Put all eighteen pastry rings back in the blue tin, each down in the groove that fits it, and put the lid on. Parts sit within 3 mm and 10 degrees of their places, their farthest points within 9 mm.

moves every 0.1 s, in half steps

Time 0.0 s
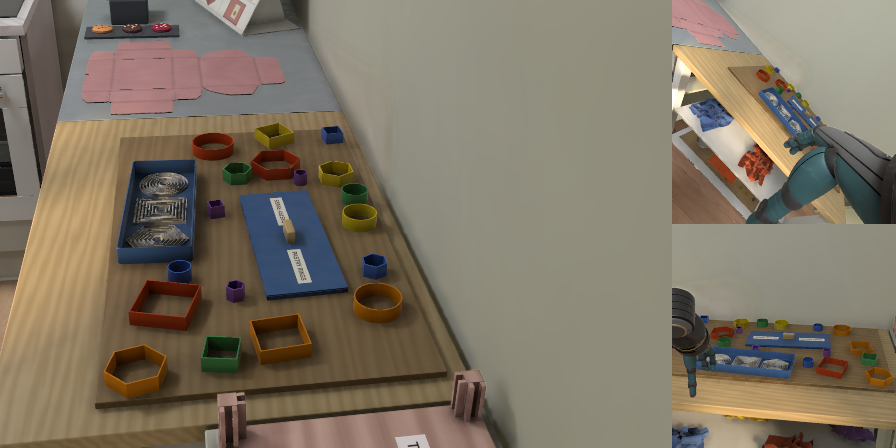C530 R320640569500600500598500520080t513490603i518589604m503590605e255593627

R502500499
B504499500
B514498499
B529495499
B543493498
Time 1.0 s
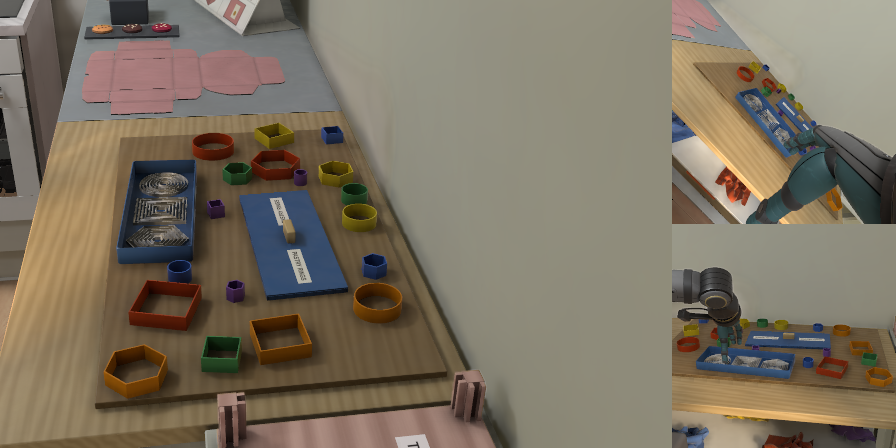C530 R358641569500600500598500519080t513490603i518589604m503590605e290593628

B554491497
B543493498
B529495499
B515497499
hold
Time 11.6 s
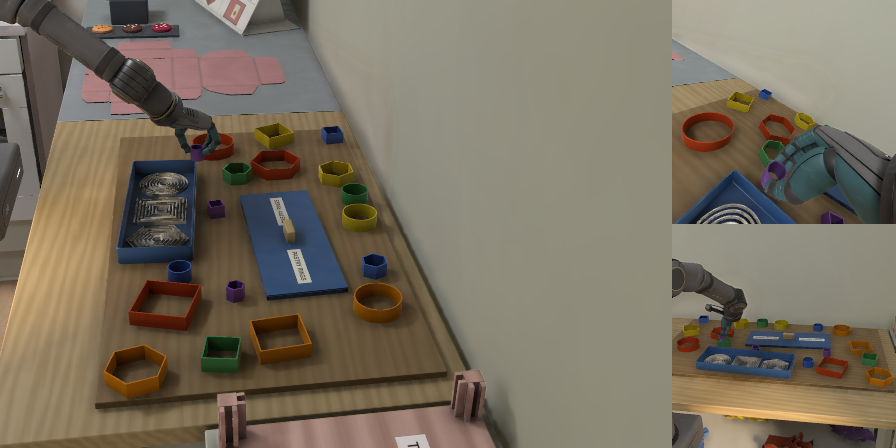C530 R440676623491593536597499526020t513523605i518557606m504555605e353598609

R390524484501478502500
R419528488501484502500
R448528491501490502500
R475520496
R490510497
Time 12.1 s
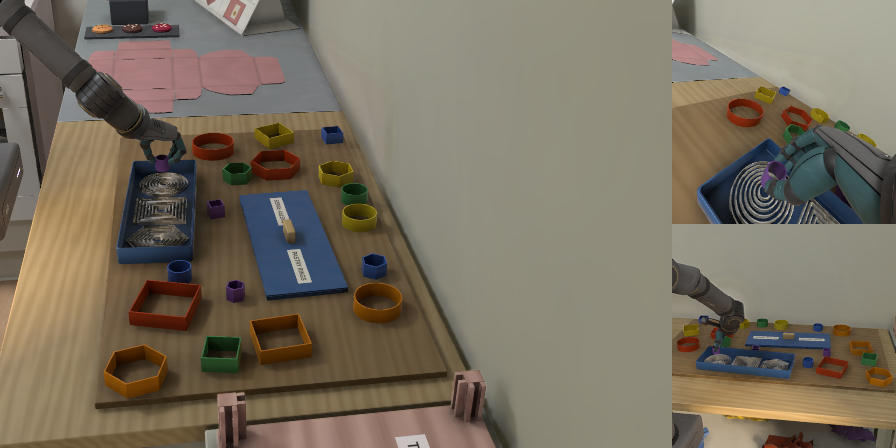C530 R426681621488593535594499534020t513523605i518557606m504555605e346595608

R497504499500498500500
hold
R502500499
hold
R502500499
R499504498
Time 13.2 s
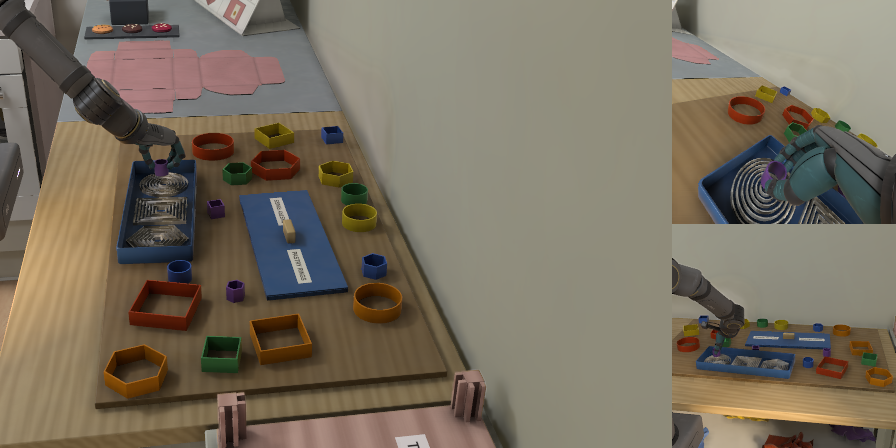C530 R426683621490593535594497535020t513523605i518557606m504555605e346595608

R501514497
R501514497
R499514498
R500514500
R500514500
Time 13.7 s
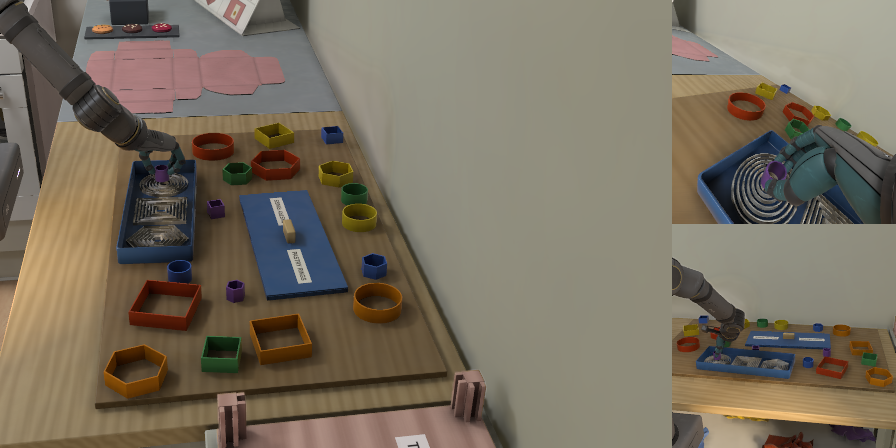C530 R426686621491593535594497534020t513523605i518557606m504555605e348596607

R500514500
R500514500
R500512500
hold
hold
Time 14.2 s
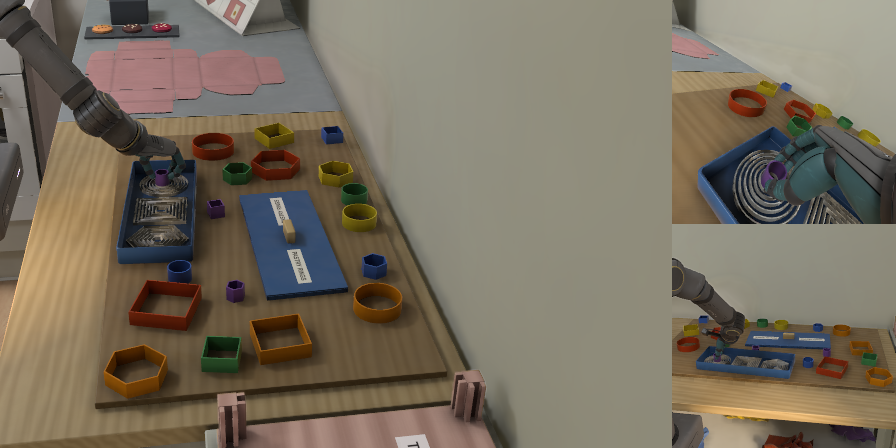C530 R426689621491593535594497534020t513523605i518557606m504555605e349596607

hold
R500500500t501507499i499495499m500498500
Rt500501500i500499500m500499500
R500498500t500499500i500501500m500501500
R500498500t500498500i500502500m500502500
R502496499t500498500i500502500m500503500
R502494499t500498500i500503500m500503500
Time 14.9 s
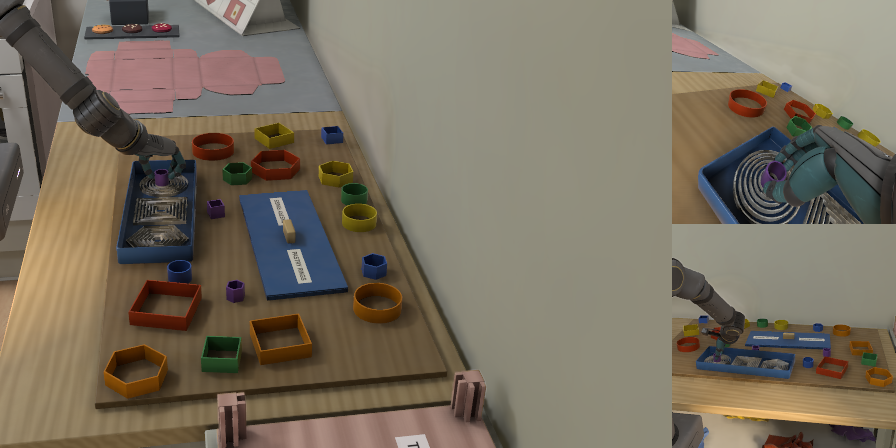C530 R426688621490593535594497534025t513520605i518559606m504558606e349596607

R502488499t500493500i500507500m500507500
R501480497t500489500i500510500m500511500
R505464483497500499500i500508499
R511452464495500498500
R520448431490500497500
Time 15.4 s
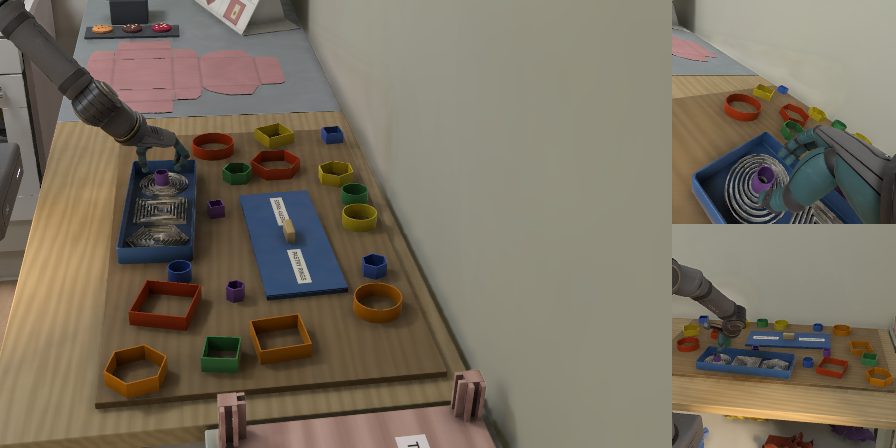C530 R427682617491594533594496534046t513510605i518569605m504569606e347595607

R527454403488500496500
R532464382484500497500
R534474373483500495500
R535482371482500496500
R534488369482500496500
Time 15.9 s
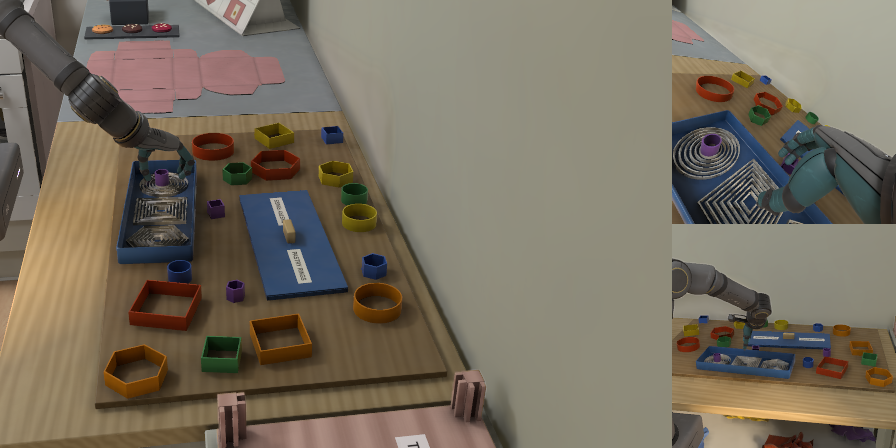C530 R433676593494597523594498535047t513510605i518569605m504569606e350597603

R536492368482500496500
R536496368482500496500
R537500370483500495500
R535504371483500493500
R535508371483500493500
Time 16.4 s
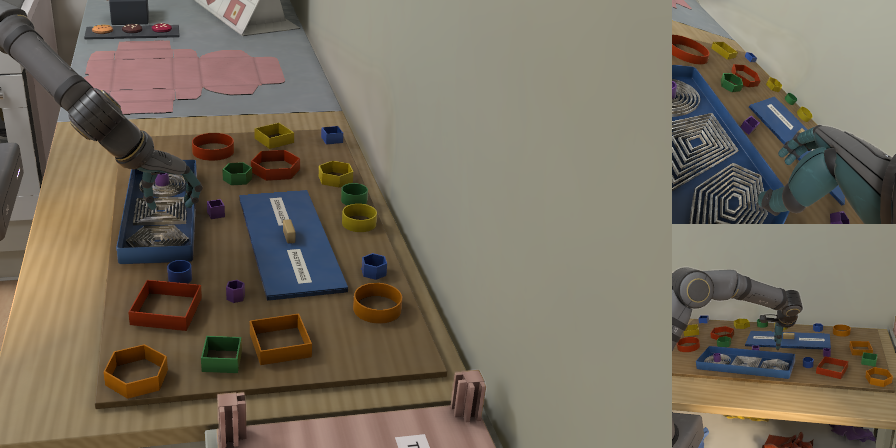C530 R440675569496599512594499535047t513510605i518569605m504569606e359605594

R534512373481500494500
R531518385483500495500
R527522401486500496500
R519524429490502497500
R512524455
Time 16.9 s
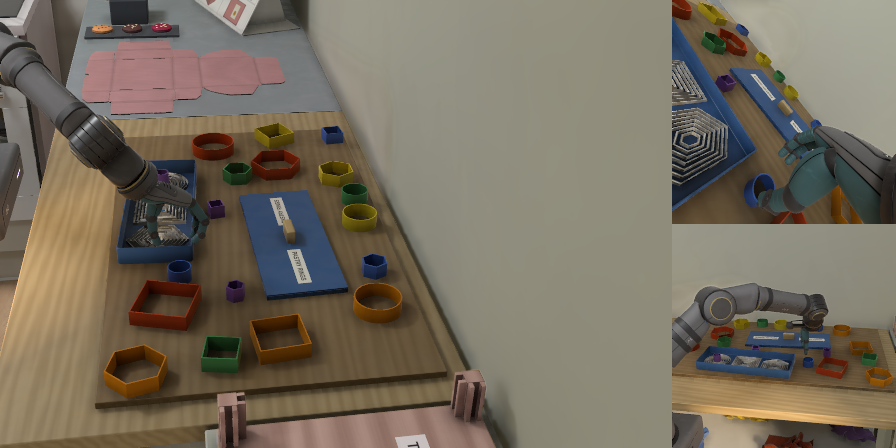C530 R446679545499600501594500535047t513510605i518569605m504569606e366617584

R507518478
R504510492497500499500
hold
hold
hold
hold
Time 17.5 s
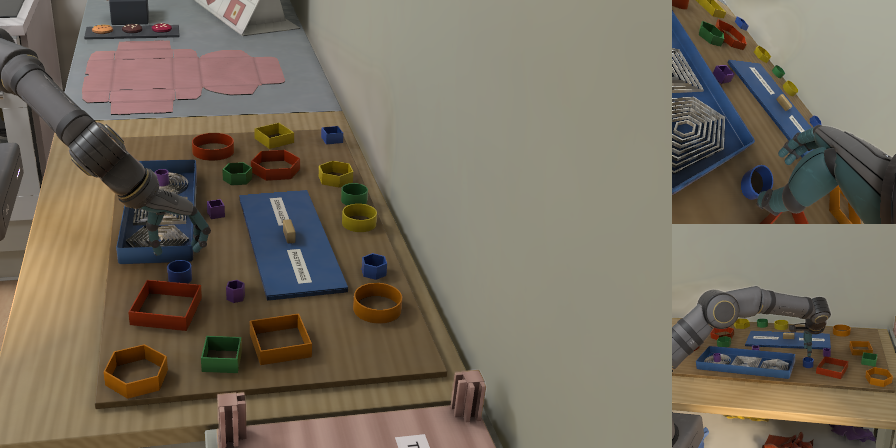C530 R447681543500600500594500535047t513510605i518569605m504569606e367620582

hold
hold
R501500502
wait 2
R501506502
R500516500
R502530499
R502538499
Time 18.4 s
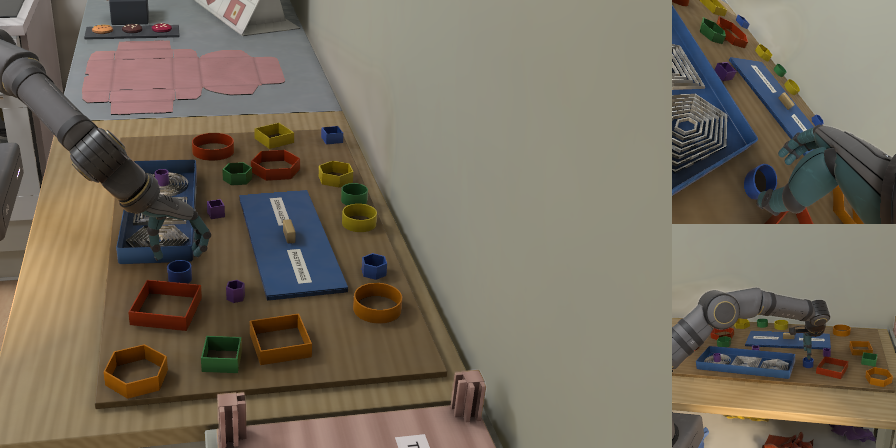C530 R447684543500600500594500535047t513510605i518569605m504569606e367620582

R502540499
R500534500
R500530500
R500524500
R501516502
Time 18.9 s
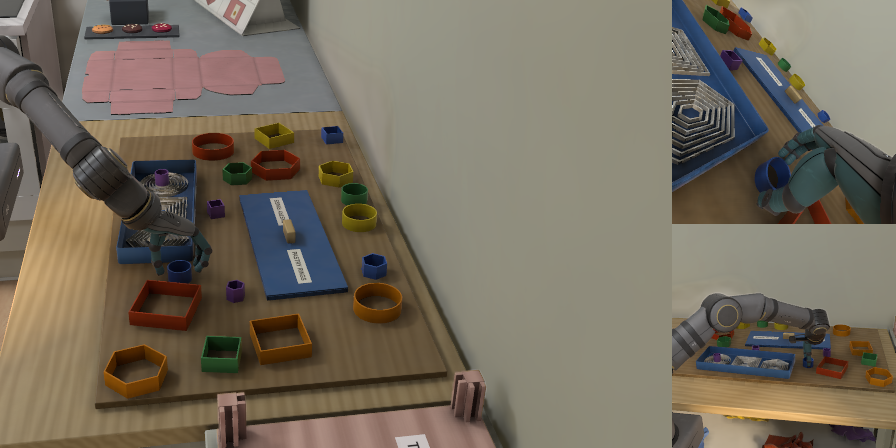C530 R447691543500600500594500535047t513510605i518569605m504569606e368622581

hold
hold
hold
Rt500504499i500497500m500497499
Rt500506499i500495500m500494499
Rt500506500m500495500
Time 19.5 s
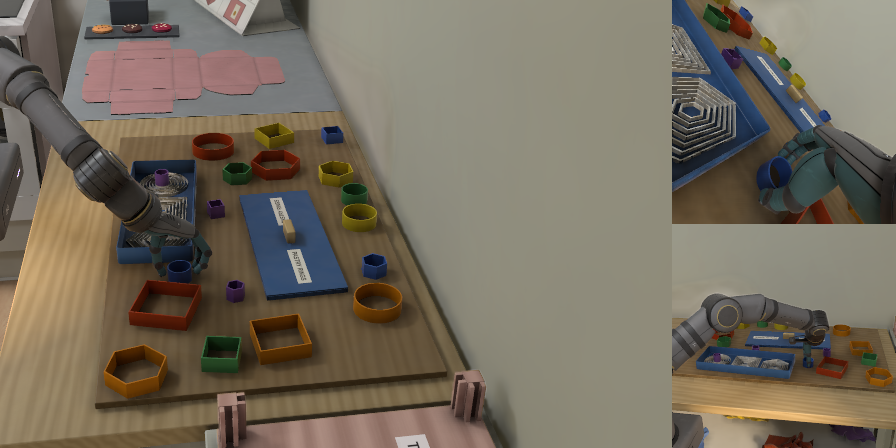C530 R447692543500600500594500535040t513513604i518566605m504565605e368623581

Rt500505500i500495500m500495500
Rt500504500i500495500m500496500
Rt500499500i500495500m500499500
R500500500t500501500i499500500
Rt500506499i499498499m500499499
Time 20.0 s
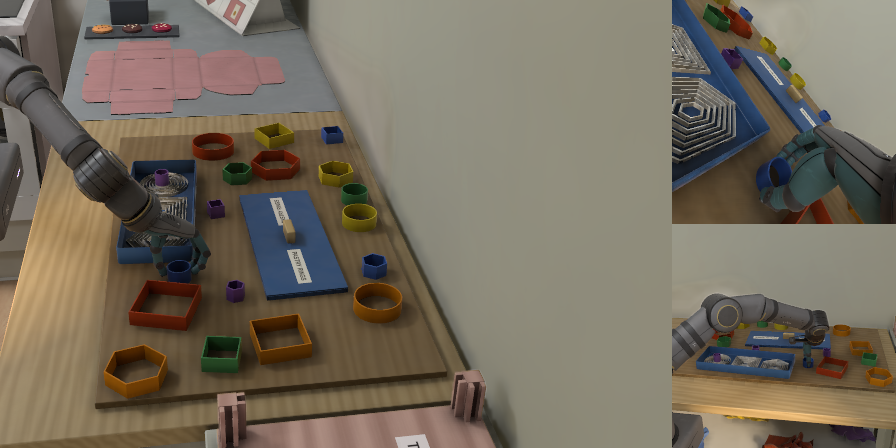C530 R447692543500600500594500535036t513514605i518563605m504563605e368623581

Rt501511498i500496499m500497499
Rt501512498i500494499
R500498500m500496499
R500488500i500493499m500495499
R500474500
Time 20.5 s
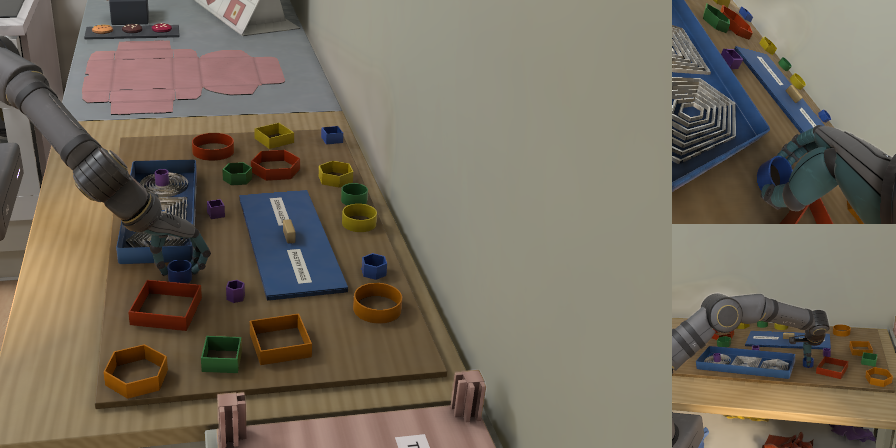C530 R447691543500600500594500535033t513517604i518562605m503563605e368623581

R501458502e500488511
R498444507
R492438531
R483436559
R473446590
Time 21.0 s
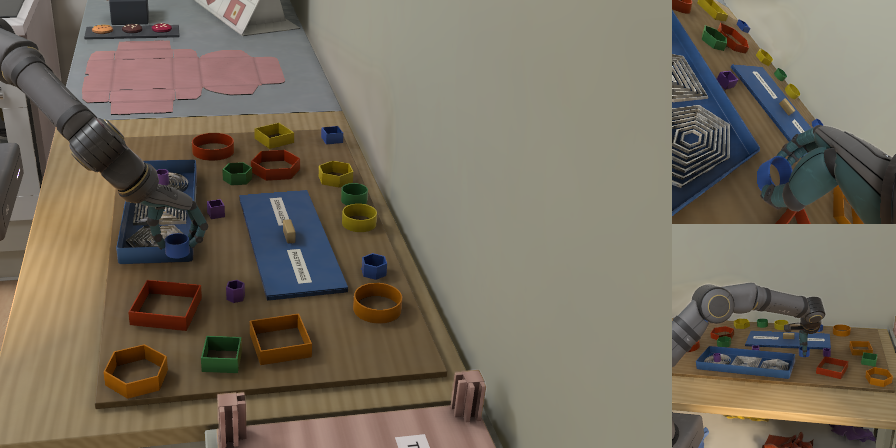C530 R446680548500600500594500535033t513516604i518562605m503562605e366616585

R466456612
R463470623
R461480630
R461490630
R460496633
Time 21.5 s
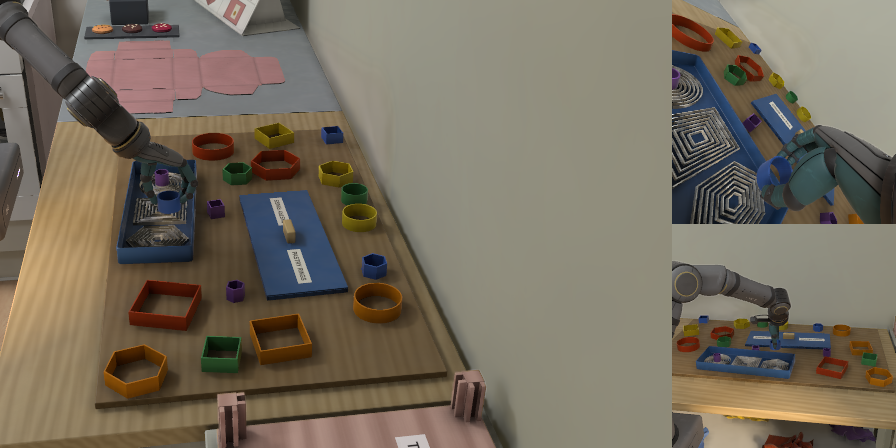C530 R438675574500600500594500535033t513516604i518562605m503562605e354600599

R461504630
R463510628
R466518614
R471524597
R480526569
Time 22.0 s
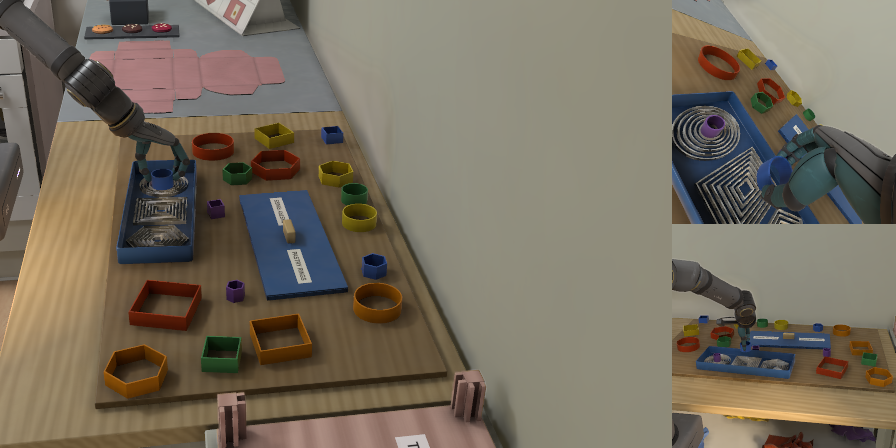C530 R431677598500600500594500535033t513516604i518562605m503562605e343594608

R488526543
R494518519
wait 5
R502500499
hold
R504500499
